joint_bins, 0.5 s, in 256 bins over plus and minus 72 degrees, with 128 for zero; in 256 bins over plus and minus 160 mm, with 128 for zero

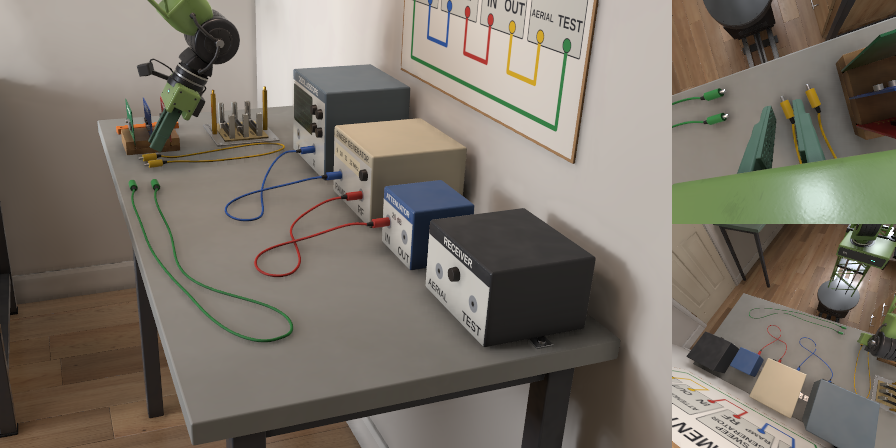R joints -19 53 84 7 72 -171, 815 292 840, -49 -5 -87, -11 99 0, 23. Torso joints 595. Base. Camera 885 -1241 1344, 17 90 -40, 98 -18 2

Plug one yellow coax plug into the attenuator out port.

128 131 128 127 125 128 57 128 128 128 128
